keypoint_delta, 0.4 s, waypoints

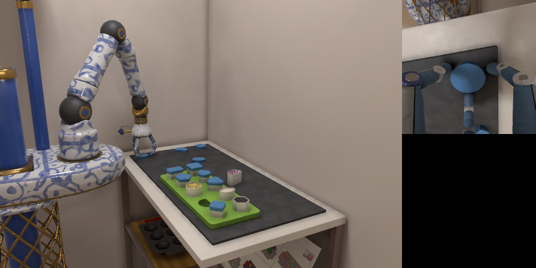R -273 519 1528, 0 100 0, 23 0 97, 67, tips 0 -42 146, 36 21 147, -36 20 146. Base. Camera 542, 0 27 96, 100 0 0

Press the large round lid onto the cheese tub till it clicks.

R500501500504500519495501481t500506500i496498500m504498500 B500500500
